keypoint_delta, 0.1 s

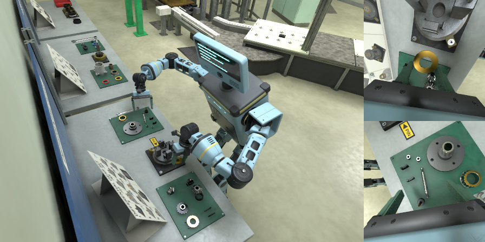R -215 1062 1223, 12 88 -46, -96 -1 -27, 110. L 33 1017 754, -21 96 -16, 83 26 48, 55. Base. Camera 1134, 3 69 72, 100 -5 0

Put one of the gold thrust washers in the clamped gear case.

R500501500 L477490541479499497490495504 B500500500
